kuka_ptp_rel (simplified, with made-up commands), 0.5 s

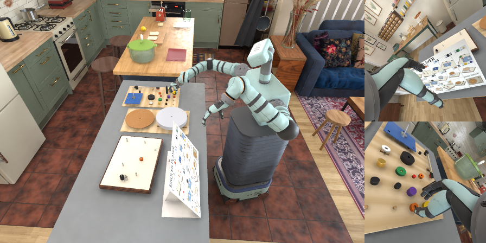R joints 57 70 -46 99 80 -111 125, 563 -394 56, 0 -1 -100, 62 -78 0, 30, tips 13 18 105, 20 61 105, 6 61 105. L joints 114 89 -62 99 129 -118 87, 496 332 391, 0 0 -100, -98 -20 0, 81, tips 13 10 103, 18 -89 104, 3 -90 105. Torso joints 211. Base. Camera 798 1057 1089, -15 -72 -68, -98 20 1

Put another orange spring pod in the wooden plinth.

R: PTP_REL {A1 -0.72, A2 -0.33, A3 -0.23, A4 -0.22, A5 -1.15, A6 0.98, A7 -0.18}
